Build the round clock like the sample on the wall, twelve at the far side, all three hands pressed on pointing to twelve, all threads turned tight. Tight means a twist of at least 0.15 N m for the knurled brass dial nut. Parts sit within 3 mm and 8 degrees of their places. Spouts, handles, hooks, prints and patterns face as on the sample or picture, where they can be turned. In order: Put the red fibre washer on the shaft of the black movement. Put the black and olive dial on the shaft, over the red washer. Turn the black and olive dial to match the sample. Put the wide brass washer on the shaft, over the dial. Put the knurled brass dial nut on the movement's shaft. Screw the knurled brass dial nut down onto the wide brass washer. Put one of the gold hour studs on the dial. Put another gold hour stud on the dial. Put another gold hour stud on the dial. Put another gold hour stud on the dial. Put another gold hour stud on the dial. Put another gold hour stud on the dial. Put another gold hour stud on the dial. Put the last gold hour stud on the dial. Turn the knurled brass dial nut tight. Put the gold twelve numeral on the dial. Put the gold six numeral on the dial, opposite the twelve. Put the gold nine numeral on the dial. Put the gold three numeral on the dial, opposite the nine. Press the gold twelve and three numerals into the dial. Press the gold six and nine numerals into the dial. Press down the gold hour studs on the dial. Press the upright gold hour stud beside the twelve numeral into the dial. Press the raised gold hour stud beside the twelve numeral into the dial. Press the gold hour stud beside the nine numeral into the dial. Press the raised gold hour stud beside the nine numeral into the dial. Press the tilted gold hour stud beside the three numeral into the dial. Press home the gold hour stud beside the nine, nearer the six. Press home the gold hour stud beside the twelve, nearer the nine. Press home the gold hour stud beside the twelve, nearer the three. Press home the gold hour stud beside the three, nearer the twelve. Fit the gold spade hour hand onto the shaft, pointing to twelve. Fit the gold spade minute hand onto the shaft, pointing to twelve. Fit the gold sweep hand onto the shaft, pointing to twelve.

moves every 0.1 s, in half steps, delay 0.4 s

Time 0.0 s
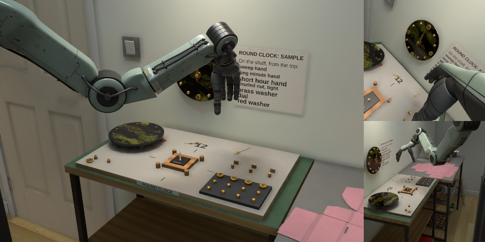C521 R533602552500600500528500596115t519487648i527625649m505626650r484626645e451575505

hold
Rm500498500
Ri497500500m500477498r500488501
Ri495500500m501448482r500451492
Ri493500499m502436455r502430465
Rm502454450r503440438
Rm502480464r504472445
Rm501495486
Rm500498492r500500491
Ri500501500m500500494
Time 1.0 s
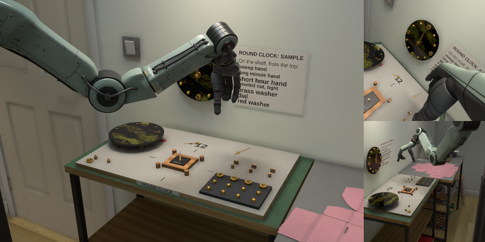C521 R533602552500600500528500596082t519487647i520621650m507555602r487549598e451575505

R491500495t500503501i500497500m500500496
R477500489t500507501i500494500
R471500486t500510501i500491500
R477500489t500511500i500490500
R485500494t500510500i500490500
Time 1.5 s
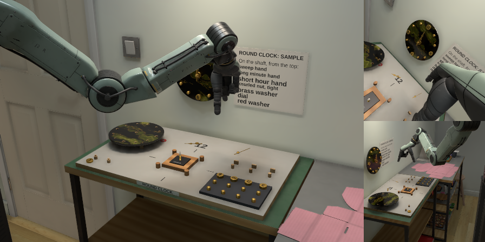C521 R532602551500600500528500596078t520488648i520618650m508553590r487548580e451576505

Rt500510500i500489498
R500500500t500510500i500489492
Rt500510495i501490486
Rt501511488i502491483
Rt501510484i502492488
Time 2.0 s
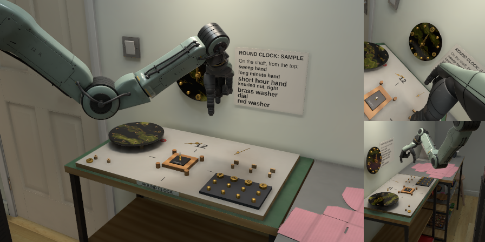C521 R528602549500600500528500596053t520505649i520601649m508553590r487548580e447579504

Rt501507487i501491495
Rt501507491i500496499 B500500503
Ri501496500 B500500509
Ri500498500 B500500516
Rt500502499 B500500523
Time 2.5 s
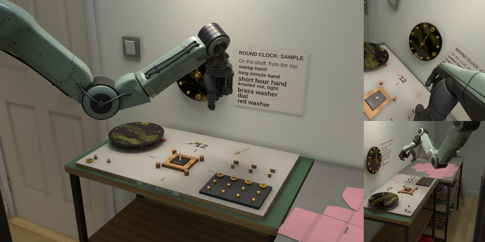C521 R528602549500600500528500596030t521520633i522587630m508553590r487548580e447579504

B500500530
R498500503t500504500 B500500536
Rt501503499i501497499m500500499r500500499 B500500541
Rt500501500i500500499m500500499 B500500546
Rt500501500i500501500m501500500 B500500551
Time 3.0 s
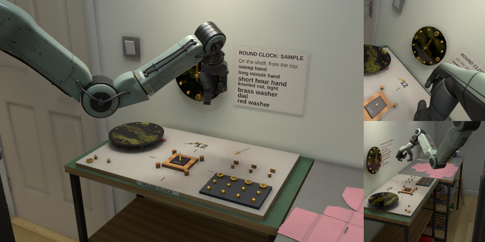C521 R521602562500600500520500598022t522526629i523583631m508552590r487548580e445579509

Rm500500501 B500500555
B500500559
Rr500500501 B500500562
R497498501 B500500565
B500500567
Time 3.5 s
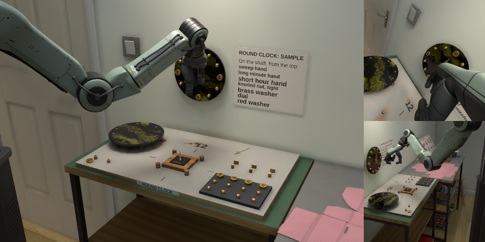C521 R503602585500600500503500600019t522529629i523583630m508552590r487548579e437579521

B500500568
R500500500 B500500568
B500500568
B500500567
B500500565
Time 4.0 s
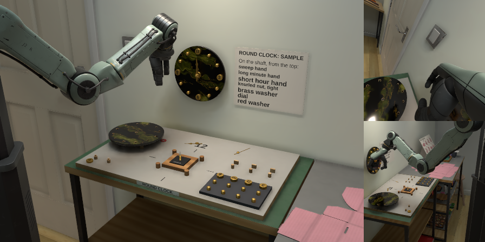C521 R471602614500600500478500598019t522529629i523583630m508552590r487548580e422579535

B500500562
B500500559
B500500556
B500500552
B500500547
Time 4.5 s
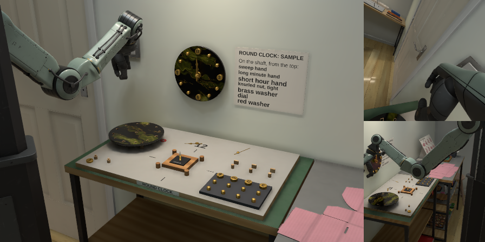C521 R432602634500600500455500589019t522529629i523583630m508552590r487548580e405579545

R501500498 B500500542
B500500536
B500500530
R503500499 B500500524
B500500517
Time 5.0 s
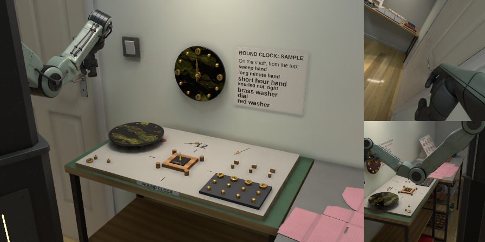C521 R400602642500600500438500579019t522529629i523583630m508552590r487548580e390579550

B500500510
R502498501 B499500504
B494500501
B485500500
B474500499
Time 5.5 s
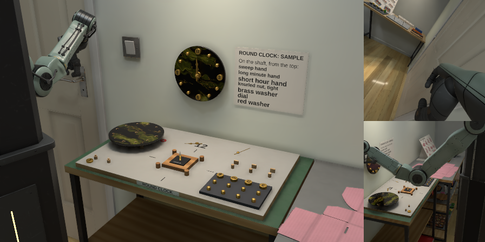C521 R386602644500600500432500573019t522529629i523583630m508552590r487548580e384579551

B465500499
B457500500
B450500500
R501500498 B445500500
B443500500
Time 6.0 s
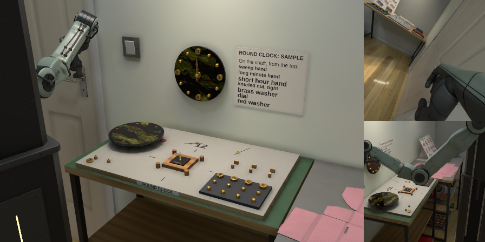C521 R393602636500600500432500573019t522529629i523583630m508552590r487548580e391579543

B442500500
B442500500
B444500500
B449500500
B455500499
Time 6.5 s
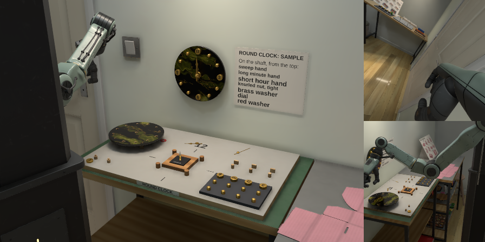C521 R414602614500600500432500573019t522529629i523583630m508552590r487548580e411579521

B463500499
B472500500
B481500500
hold
B498500497
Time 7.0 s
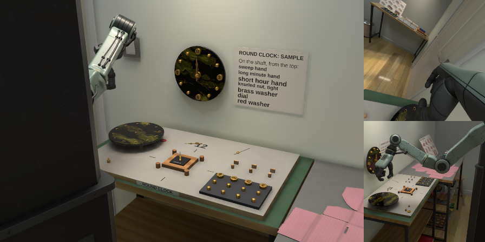C521 R433602593500600500432500574019t522529629i523583630m508552590r487548580e429579502

B500500492
B500500484
B501500477
B500500470
R503500499 B500500464
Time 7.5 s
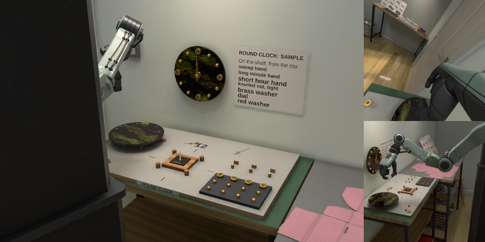C521 R438602591500600500433500575019t522529629i523583630m508552590r487548580e434579498

B500500458
B500500452
B500500447
B500500443
B500500440
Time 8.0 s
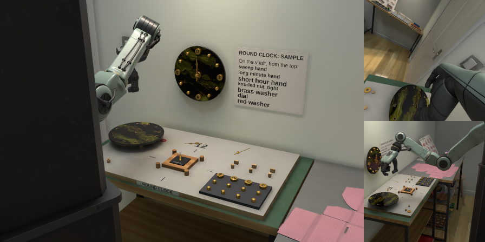C521 R461602587500600500444500583019t522529629i523583630m508552590r487548580e443579496

R501500498 B500500437
B500500435
B500500433
B500500432
B500500433
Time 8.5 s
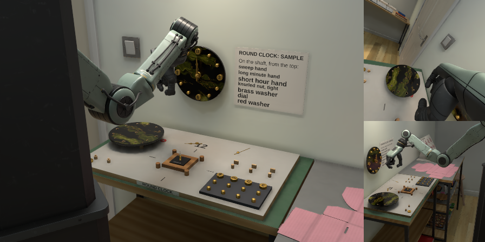C521 R498602574500600500464500593019t522529629i523583630m508552590r487548580e460579490

B500500433
B500500435
B500500437
B500500441
B500500444
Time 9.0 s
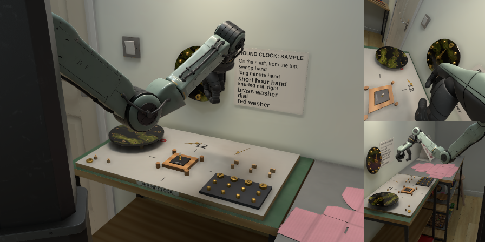C521 R532602552500600500487500599019t522529629i523583630m508552590r487548580e477579478

B500500448
B500500453
R499498502 B500500459
B500500465
R499500502 B500500471
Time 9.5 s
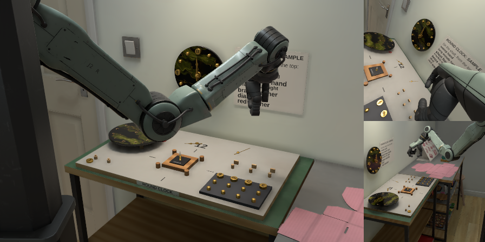C521 R559602524500600500509500600019t522529629i523583630m508552590r487548580e488579464

B500500478
R499500502 B500500485
R498500503 B500500492
hold
hold
